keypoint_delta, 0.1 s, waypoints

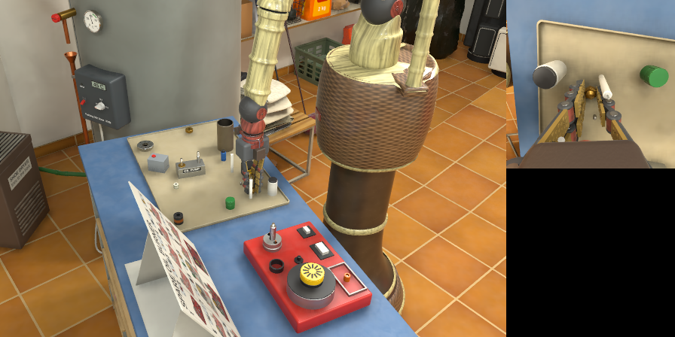R 16 969 1297, 0 100 0, -83 0 -56, 18. Base. Camera 997, 1 57 82, 100 -2 0

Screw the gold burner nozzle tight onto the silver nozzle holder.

R500476500492500495506500505 B501500500
